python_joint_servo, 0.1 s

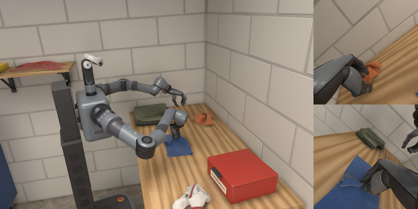R joints 34 68 -35 118 95 -65 -34, 507 -165 50, 0 0 -100, 18 98 0, 0, tips 13 39 124, 24 49 125, 6 53 126, -13 48 121. L joints 71 51 -64 108 44 -70 66, 655 39 183, 17 -3 -98, -97 18 -17, 26, tips 17 -25 123, 25 -68 124, 6 -68 124, -14 -68 121. Torso joints 567. Base. Camera -80 -1425 844, 33 87 -37, 92 -38 -6
right.servo_j([0.598, 1.185, -0.610, 2.051, 1.664, -1.130, -0.600])
right.gripper.move(0.000)
right.move_thumb(0.013, 0.039, 0.124)
right.move_index(0.024, 0.049, 0.125)
right.move_middle(0.006, 0.053, 0.126)
right.move_ring(-0.013, 0.048, 0.121)
left.servo_j([1.247, 0.893, -1.111, 1.882, 0.767, -1.226, 1.146])
left.gripper.move(0.026)
left.move_thumb(0.017, -0.025, 0.123)
left.move_index(0.025, -0.068, 0.124)
left.move_middle(0.006, -0.068, 0.124)
left.move_ring(-0.014, -0.068, 0.121)
torso.move(0.567)
base.move(0.000, 0.000, 0.000)

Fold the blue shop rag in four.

right.servo_j([0.640, 1.221, -0.556, 2.071, 1.728, -1.176, -0.560])
right.move_thumb(0.023, 0.080, 0.101)
right.move_index(0.022, 0.025, 0.112)
right.move_middle(0.006, 0.038, 0.117)
left.servo_j([1.246, 0.892, -1.112, 1.881, 0.765, -1.225, 1.146])
left.move_thumb(0.016, -0.025, 0.123)
left.move_index(0.026, -0.068, 0.124)
left.move_ring(-0.015, -0.068, 0.121)
torso.move(0.568)
